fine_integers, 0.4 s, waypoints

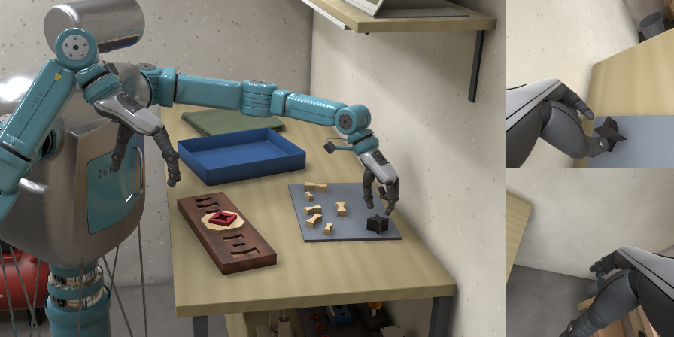R 462 -329 1154, 0 0 -100, 100 0 0, 96, tips 15 -12 123, 21 106 124, 4 106 125. L 740 246 890, 2 -1 -100, -93 38 -2, 21, tips 15 -21 124, 15 -71 125, 6 -43 74. Base. Camera 1051 -1198 1588, -38 84 -38, 91 41 1
46192,-32915,115423,22201,22213,-8,9600,1501,-1201,12308,2122,10562,12425,404,10632,12533,74035,24567,89036,-17489,25971,-259,2111,1493,-2135,12441,1507,-7150,12520,639,-4342,7440,0,0,0

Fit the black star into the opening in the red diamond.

46196,-32925,115406,22205,22217,-6,9600,1500,-1198,12309,2123,10560,12426,403,10630,12534,74055,24456,86481,-17482,25987,-255,2102,1519,-2123,12430,1455,-7127,12526,624,-4346,7427,2,0,0
